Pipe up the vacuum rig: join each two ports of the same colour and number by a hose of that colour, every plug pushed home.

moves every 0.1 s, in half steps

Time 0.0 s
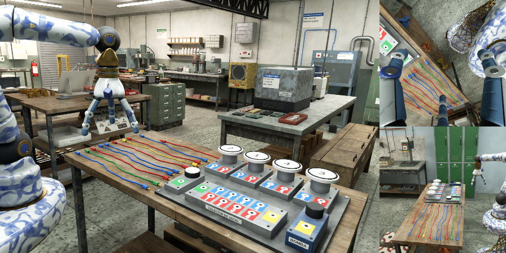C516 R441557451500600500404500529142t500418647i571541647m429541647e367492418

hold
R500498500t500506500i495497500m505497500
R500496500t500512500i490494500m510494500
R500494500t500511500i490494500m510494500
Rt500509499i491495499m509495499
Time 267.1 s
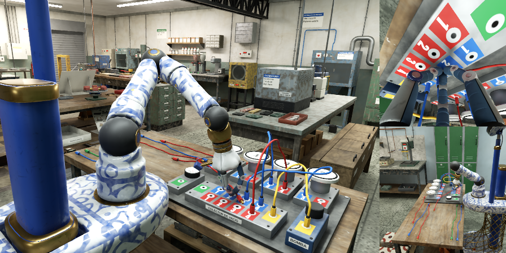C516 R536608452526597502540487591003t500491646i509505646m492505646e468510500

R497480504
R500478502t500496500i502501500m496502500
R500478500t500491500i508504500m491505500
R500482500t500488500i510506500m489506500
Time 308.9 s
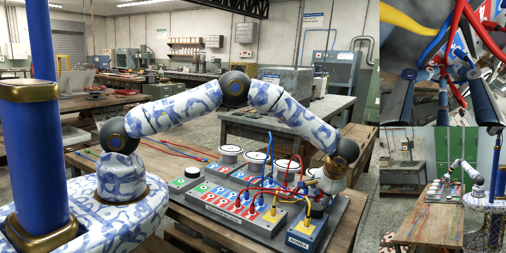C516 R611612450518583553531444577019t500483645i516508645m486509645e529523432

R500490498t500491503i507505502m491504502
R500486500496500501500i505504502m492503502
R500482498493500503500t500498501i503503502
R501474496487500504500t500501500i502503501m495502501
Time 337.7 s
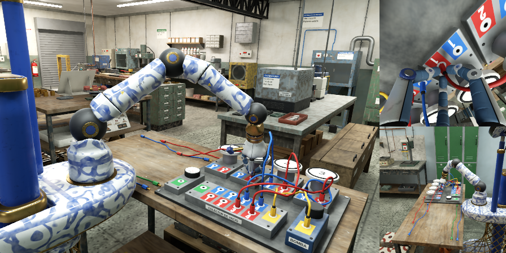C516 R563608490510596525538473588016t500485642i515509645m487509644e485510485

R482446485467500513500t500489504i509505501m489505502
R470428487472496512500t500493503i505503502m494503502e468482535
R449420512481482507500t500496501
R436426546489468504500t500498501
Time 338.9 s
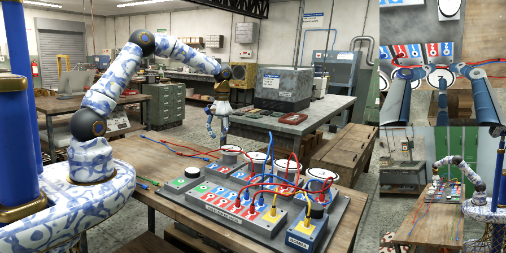C516 R532583521501600498466502594032t500476646i520512647m479512646e457494501

R465530590494450497500t500501500i499499500m501499500e484516534
R467540590495450495500t500505498i493496497m507496497e488522537
R472552587495452495500t500511496i486492493m514492493e494528539
R476562583497454495500t500498502i504502502m497502502e499534542
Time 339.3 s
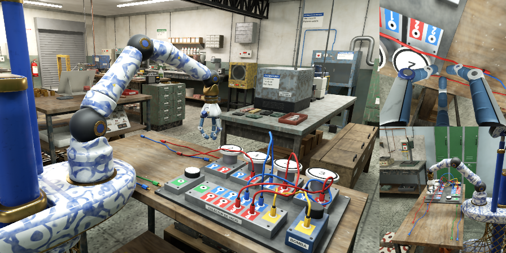C516 R525591540505600494435508576014t500483644i511507643m488507643e454499509

R481576576497458495500t500495503
R484584562497462495500i511506505m490506505
R489584543499470496500
R494576523500478498500
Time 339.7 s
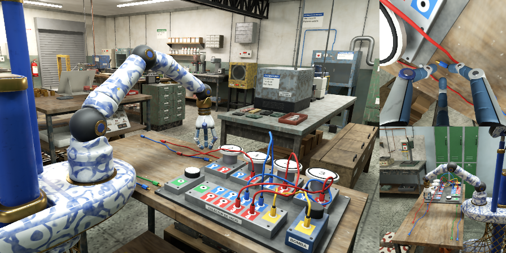C516 R522608553510599493417512555027t500478647i519511646m481511647e456508517

R499554508500488498500
R500532502
R498516500
hold
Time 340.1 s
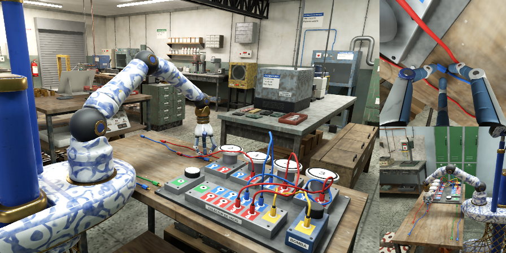C516 R522616555511599494414512550028t500478647i519511647m481511647e457512519

hold
hold
R506502501
R510506504
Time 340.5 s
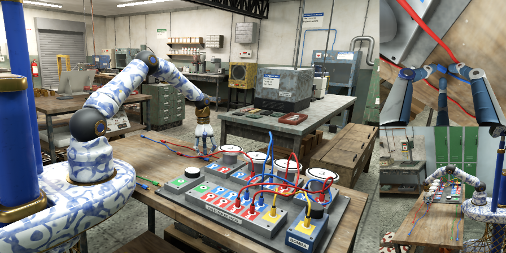C516 R522617555511599494414512550028t500478647i519511647m481511647e458512519

R512512504502502502500
R510514504
R508516501
R502516502500502500500
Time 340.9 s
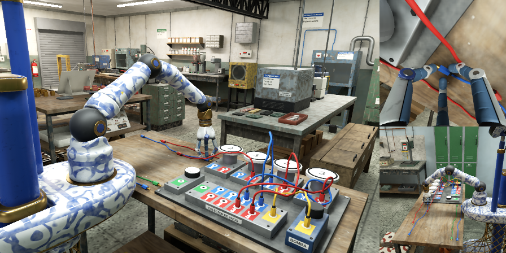C516 R524620555510599494415511551028t500478647i519511647m481511647e460515520

R500516500
R500512500
R500508500
R500506502
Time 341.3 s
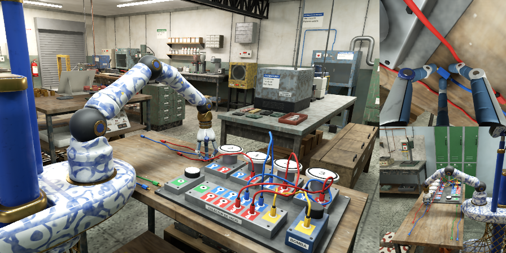C516 R524622555510599494415511552028t500477647i519511647m481511647e461516520

hold
hold
R498504500i497499500m502498500
Ri496498500m504497500
Ri496498500m505497500
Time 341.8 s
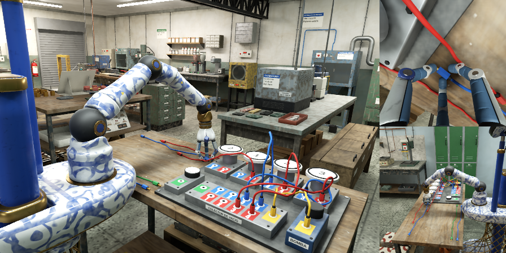C516 R524622555510599494415512552026t500478647i517510647m482510647e461517521

Ri495497500m505498500
Ri495497500m505498500
Ri495497500m501500500
Rt500503499i496498498m504498498
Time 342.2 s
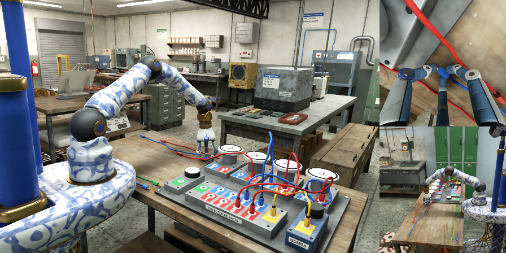C516 R524622555510599494415512552021t500477647i514508648m485508648e460516521

Rt500505499i495497497m506497497
hold
hold
hold
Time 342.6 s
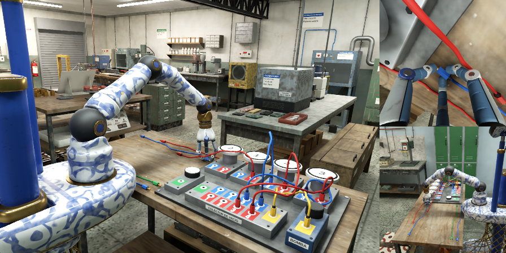C516 R524622555510599494415512552020t500478647i513508647m486508647e460516521

hold
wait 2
R498504502500500500500
R496504501492500487500e470506523
R493504503482500473500
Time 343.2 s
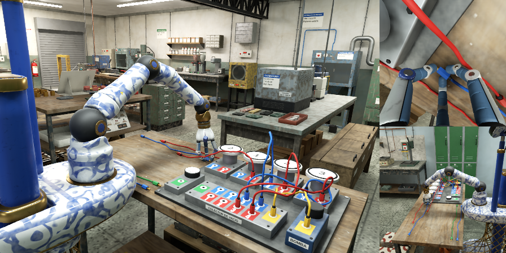C516 R524622555516598490416519551019t500478647i514507647m486508647e458517522

R491502503474500461500
R493502503471500453500
R493502503470500448500
R491502503468500448500e389582561
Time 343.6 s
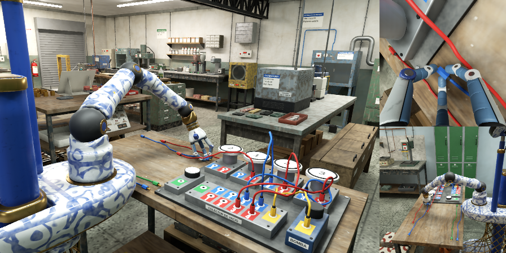C516 R523622556546584472428554544018t500479647i514506646m486506646e439524534

R493502503471500453500
R495502503476500460500
R498500502486500475500
Rt500503499
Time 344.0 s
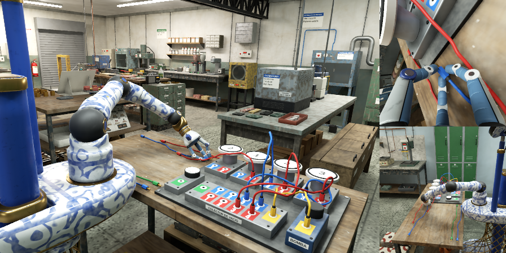C516 R523621556564567461443574535017t500481646i513506646m487506646e424538541

Rm505498498
hold
hold
R500498500t500506497i490496495m510495495
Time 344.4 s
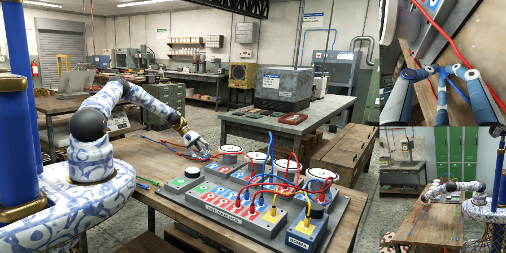C516 R523621556564567461443575535016t500482646i513506646m487506646e424539541

R500494500t500511495i484492491m517492491
R500488500t500513494i480490489m520490489
R500484500i481491489m519491489
R500478500
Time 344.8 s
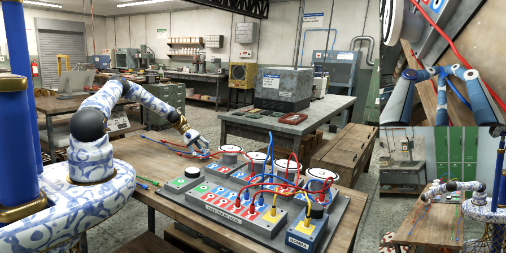C516 R523619556564567461443575535011t500486644i512505646m488504646e424538541

R500474498i481491488m519491488
R500480498
hold
hold
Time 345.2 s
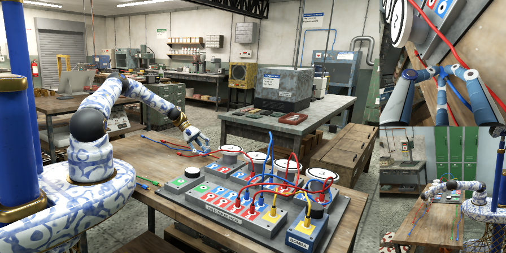C516 R523615556564567461443575535011t500486644i512504646m488504646e423535540

R500498500
R498490498t500516491i474487482m526488482
R495480493t500518490i472487480m528487480
R482468485502504502500i472486480
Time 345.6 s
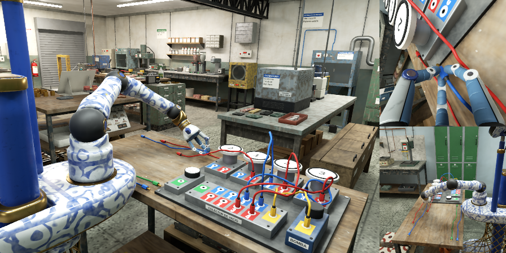C516 R522613555564567461443574535010t500486644i512504646m489504646e423533539

R467460476505510505500m528486479
R455456468511520510500
R448456461518532513500e488438472
R448462459526538514500
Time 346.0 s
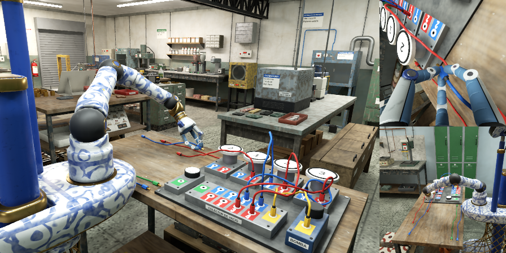C516 R512604548552575459445566552009t500486644i512504646m489504646e419521535

R453466456530542513500
R459472455532544513500
R465476454534542514500
R471478453537542512500
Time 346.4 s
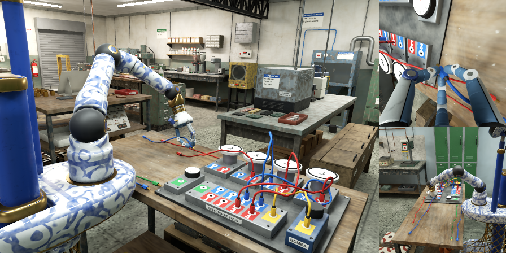C516 R503599539534588467460545580009t500486644i512504646m489504646e419507526

R476480447537542510500
R482484446539540508500e514438439
R489486445539538508500m528487480e517440434
R497486443539538508500e526442427
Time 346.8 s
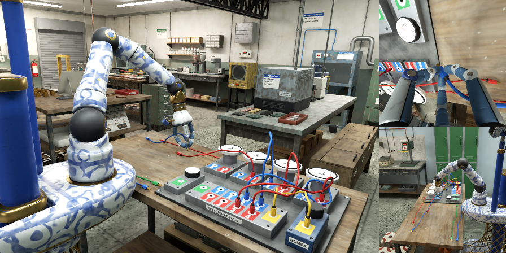C516 R499596528521597486484518597009t500486644i512504646m489504646e422493512

R505488442539538508500e533446422
R514492441539536506500e539454421
R522494443539536506500e543462422
R533496445539538506500e548472429
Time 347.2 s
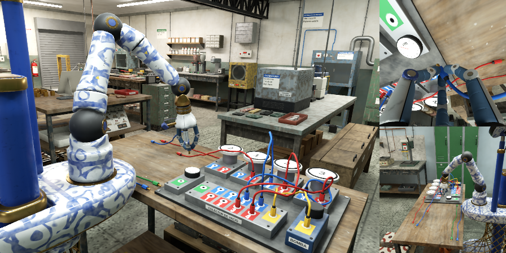C516 R502595516516598510511488599009t500486644i512504646m489504646e430483496

R541500446539538506500e550482439
R553502448538538504500e554492456
R563504451536538502500e555502471
R574508455532540501500e561512488
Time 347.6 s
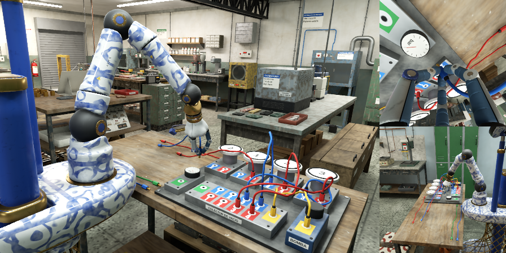C516 R514596506519593531538464585009t500486644i512504646m489504645e441481486

R584510459529542499500i471487479e564522502
R595514467523542496500
R604518474518542491500
R604520483514538488500
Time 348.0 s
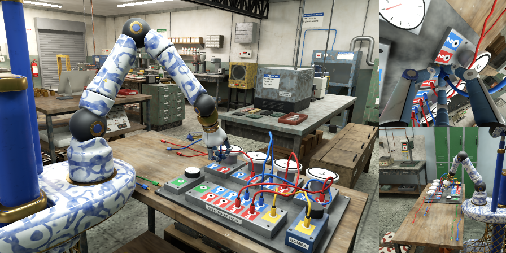C516 R535599500533587537559450564009t500486644i512504646m489504645e455487488

R599522492510534486500
R583524499509528485500
R564524504506520487500
R542520505505512493500
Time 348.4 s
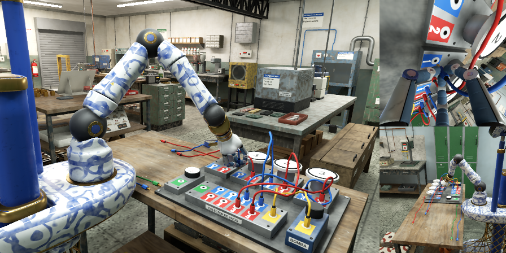C516 R551604499546581535565442549009t500486644i512504646m489504645e466494491

R523516506
R510510504500500498500
hold
R500500502
